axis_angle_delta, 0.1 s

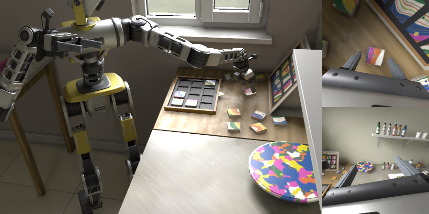R 432 -43 532, 65 76 -7, 74 -60 31, 110. L 172 738 49, 0 37 -93, 100 1 0, 76. Base. Camera 1419 -150 946, -79 26 -56, 35 94 -6

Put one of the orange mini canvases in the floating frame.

right position: 0.0 0.0 0.0
left position: 0.1 0.2 -0.3; rotation: 0.00 0.00 1.00 0.5
base: 0.0 0.0 0.0
